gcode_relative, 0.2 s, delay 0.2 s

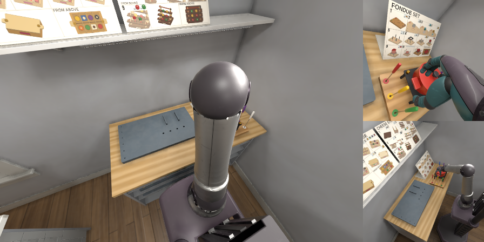R 442 -298 289, 7 -9 -99, 67 -73 11, 56, tips 15 11 124, 24 82 126, 6 83 125, -10 40 65, -21 40 59. Base. Camera 13 122 832, 60 -26 -76, -39 -92 0

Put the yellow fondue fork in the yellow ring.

G91 G1 X0.0 Y0.0 Z0.0 A0.0 B0.0 C0.0 S55.7
